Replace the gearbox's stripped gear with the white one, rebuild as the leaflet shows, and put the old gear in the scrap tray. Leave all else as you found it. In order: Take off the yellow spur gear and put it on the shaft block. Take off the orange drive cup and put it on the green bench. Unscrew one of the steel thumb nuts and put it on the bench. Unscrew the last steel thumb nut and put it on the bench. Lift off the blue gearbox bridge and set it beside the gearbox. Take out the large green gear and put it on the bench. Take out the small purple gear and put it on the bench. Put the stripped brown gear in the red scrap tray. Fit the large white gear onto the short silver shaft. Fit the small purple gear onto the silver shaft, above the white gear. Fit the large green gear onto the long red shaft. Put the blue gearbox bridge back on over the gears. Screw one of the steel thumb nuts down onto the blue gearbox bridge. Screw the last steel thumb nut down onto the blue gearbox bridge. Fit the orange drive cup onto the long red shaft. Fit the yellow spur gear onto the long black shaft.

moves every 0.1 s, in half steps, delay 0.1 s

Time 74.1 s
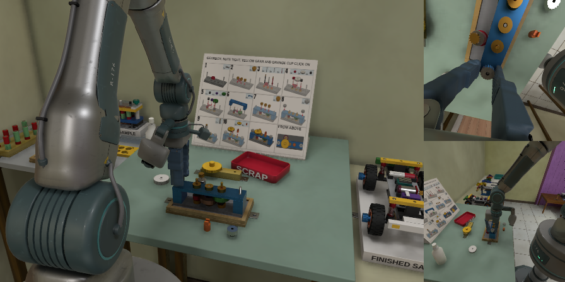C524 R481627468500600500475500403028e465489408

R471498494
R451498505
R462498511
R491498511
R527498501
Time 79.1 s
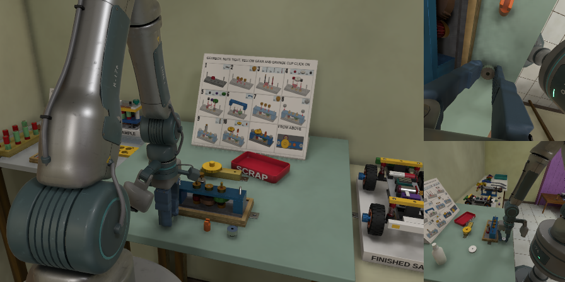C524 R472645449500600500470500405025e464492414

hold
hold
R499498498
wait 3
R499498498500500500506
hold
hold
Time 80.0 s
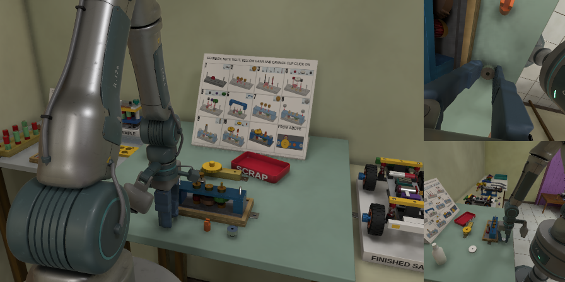C524 R472645449500600500470500404025e464492414

hold
R499492496
R499474496
R499448496
R499418496
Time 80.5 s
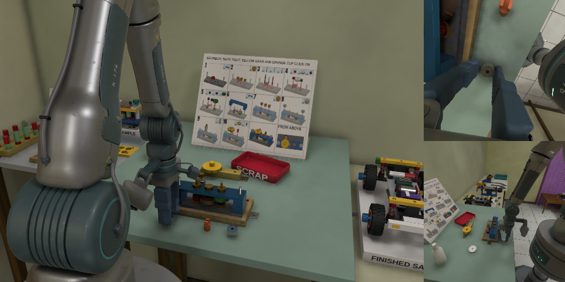C524 R472639449500600500470500404031e463489409

R499400496502500499518
R500398497
R513412502497500500500
R536436511496500501500
R562460520494500502500
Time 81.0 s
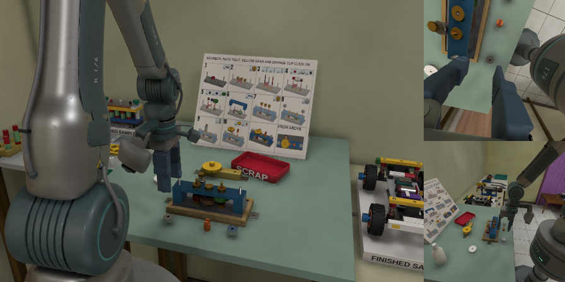C524 R475616450500600499471499404049e459481389

R587480528491500502500
R600496530489500502500
R594512527491500502500
R574530521494500500500
R542552512496500498500
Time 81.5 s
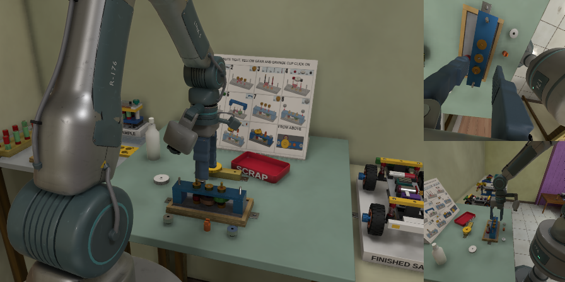C524 R498617457497600492471491405049e471486401

R517562504
R503554500
R499538498
R499522498
R498510501
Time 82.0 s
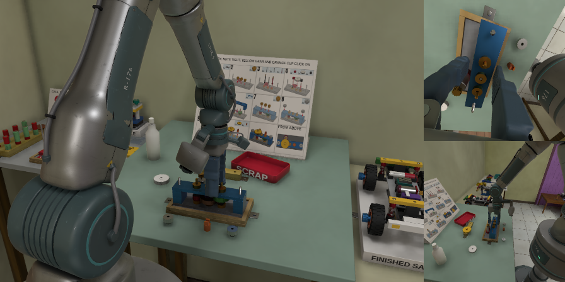C524 R500630458497600491471490405049e475492409

hold
hold
R497498497500500500490
hold
R499498498
hold
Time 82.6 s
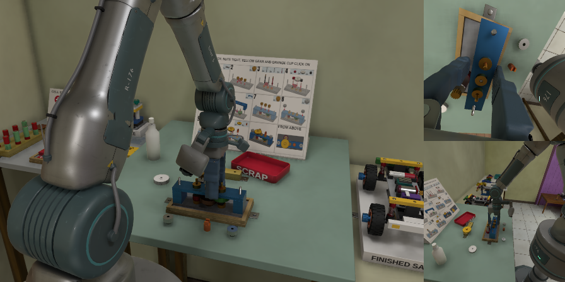C524 R500630459497599490471490405042e476492410

hold
R499496498502500499490
hold
hold
hold
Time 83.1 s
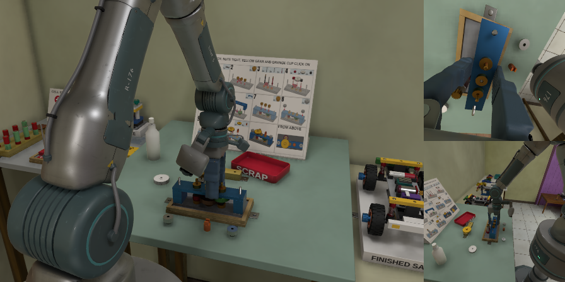C524 R501630459497600491471490405041e476492410

R497486497
R497474497
R497464497
R499462498501500502504
R499462498
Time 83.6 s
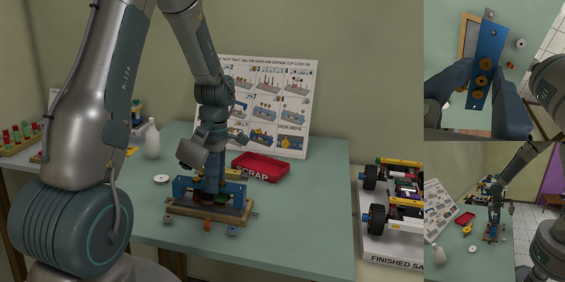C524 R500624459497600491471491405041e474490406

R499464498
R499464498
R497464497
R497464497
R499464498
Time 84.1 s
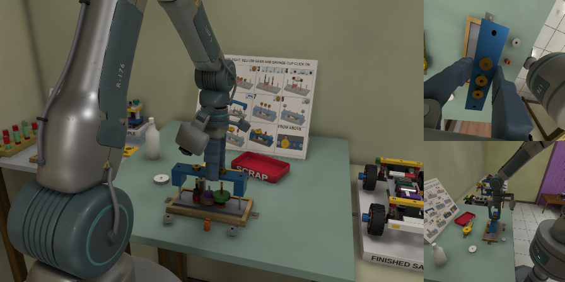C524 R500616459497600491471491405042e471487401

R499462498
R501460504
R508458522
R518458548
R528472576
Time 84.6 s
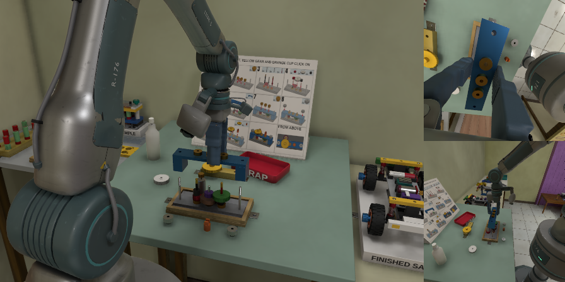C524 R503606464497600491471491405042e471486400

R534492592
R531514582
R524532561
R511558531
R502580509
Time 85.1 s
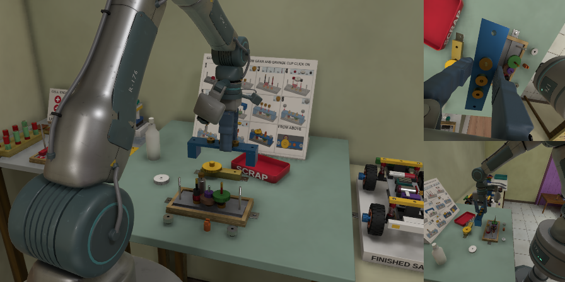C524 R510612483497599490471490405042e478497416

R497592500
R497592497
R497572497
R497546497
R497522497
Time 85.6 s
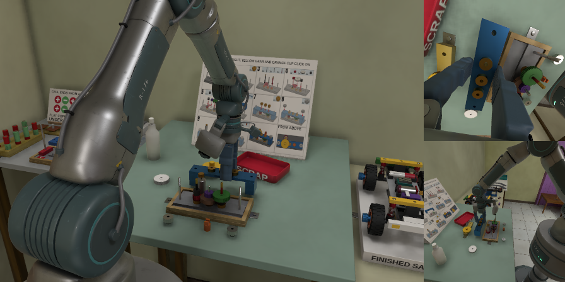C524 R510634483497600491471490405042e482505425

R497510497
R497502497
R499498498
R499496498
hold
R497498497500502500510
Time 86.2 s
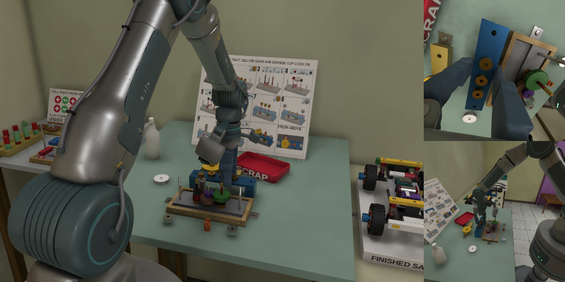C524 R510636483497600491471491405042e482506426

R499498498500502500506
hold
hold
R497494497
R496480495
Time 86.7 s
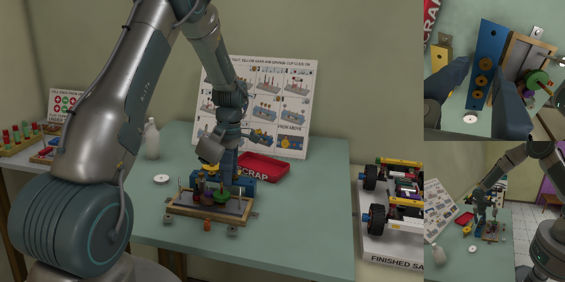C524 R510636483497600491470490405048e482506426

R498462494
R498436494
R498416494500500500503
R494420487
R493438474502500499500
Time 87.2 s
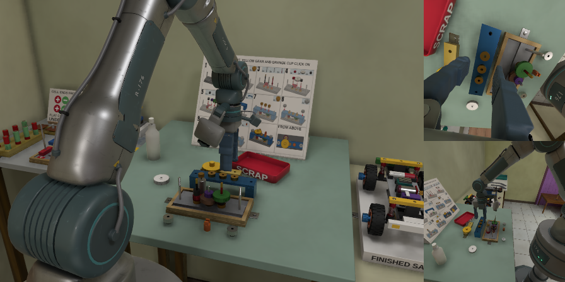C524 R510620482497600491470491405051e479498418

R488460447504500499500
R482476421506500498500
R477492406506500498500
R478506408506500498500
R485526431504500499500
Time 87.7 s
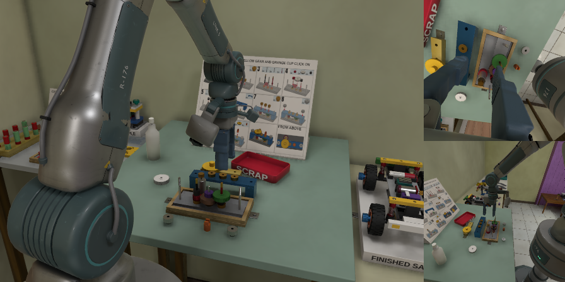C524 R506615462499600497470497405051e473487401

R489542457
R494560481
R498566494
R499554498
R499536498
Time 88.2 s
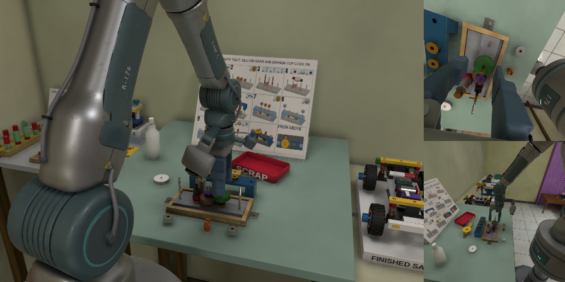C524 R505630457499600497470497405051e477491407

R499520498
R499510498
R499504498
hold
hold
